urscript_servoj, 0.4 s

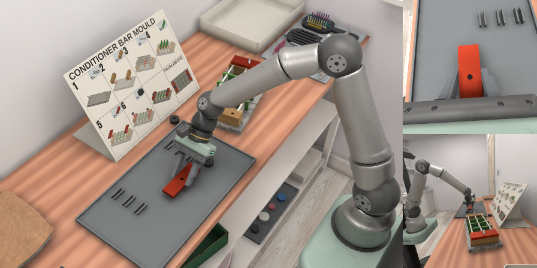R joints 15 26 32 110 34 44 -101, 502 224 38, 0 61 -79, 100 0 0, 39. Torso joints 367. Camera -25 836 1062, 41 -55 -72, -80 -60 0
servoj([0.2634, 0.4476, 0.5584, 1.9261, 0.6009, 0.7616, -1.7678])
rq_move(164)
set_torso([0.367])

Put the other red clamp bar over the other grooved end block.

servoj([0.2850, 0.2307, 0.5213, 1.9560, 0.6723, 0.7634, -1.5085])
rq_move(188)
